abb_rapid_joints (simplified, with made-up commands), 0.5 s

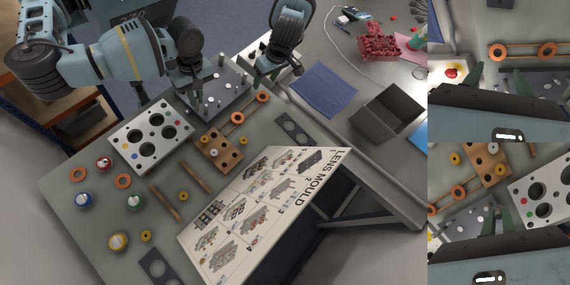R joints 129 20 -92 103 -93 89 -93, 505 -43 123, 22 -1 -97, -9 -100 -1, 15. L joints 116 39 -81 93 89 -98 48, 549 213 91, -1 0 -100, -9 -100 0, 63. Torso joints 385. Base. Camera 836 -252 712, -29 27 -92, 57 82 6
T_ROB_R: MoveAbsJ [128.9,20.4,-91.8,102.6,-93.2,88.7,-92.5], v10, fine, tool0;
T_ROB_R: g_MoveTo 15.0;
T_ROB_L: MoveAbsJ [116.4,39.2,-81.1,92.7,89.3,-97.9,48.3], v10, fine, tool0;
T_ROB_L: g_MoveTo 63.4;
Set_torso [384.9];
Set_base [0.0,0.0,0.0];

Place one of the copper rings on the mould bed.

T_ROB_R: MoveAbsJ [129.5,19.8,-90.7,121.0,-91.8,90.5,-73.6], v300, fine, tool0;
T_ROB_R: g_MoveTo 7.2;
T_ROB_L: MoveAbsJ [114.3,38.0,-82.1,89.1,86.5,-95.5,45.6], v80, fine, tool0;
Set_torso [383.9];
Set_base [0.1,-0.1,0.0];
